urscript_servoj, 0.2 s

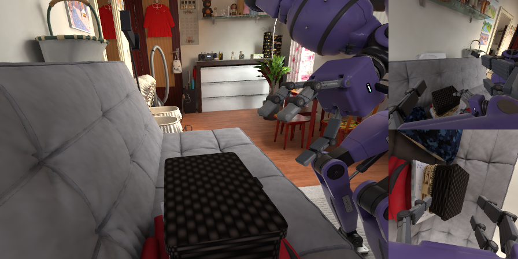R joints 125 12 -107 104 -153 87 41, 535 243 326, 80 21 -56, 57 2 82, 103. L joints 12 37 76 129 -66 71 -11, 411 411 628, 85 -52 -7, -48 -82 32, 128. Torso joints 293. Camera 730 552 462, -8 -94 -33, -99 10 -4
servoj([2.1865, 0.2036, -1.8737, 1.8151, -2.6665, 1.5214, 0.7217]) # right
rq_move(50) # right
servoj([0.2108, 0.6478, 1.3221, 2.2549, -1.1449, 1.2465, -0.1993]) # left
rq_move(0) # left
set_torso([0.293])

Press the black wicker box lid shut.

servoj([2.2129, 0.2138, -1.8420, 1.8687, -2.6330, 1.5698, 0.7242]) # right
rq_move(1) # right
servoj([0.2102, 0.6486, 1.3218, 2.2551, -1.1462, 1.2462, -0.1981]) # left
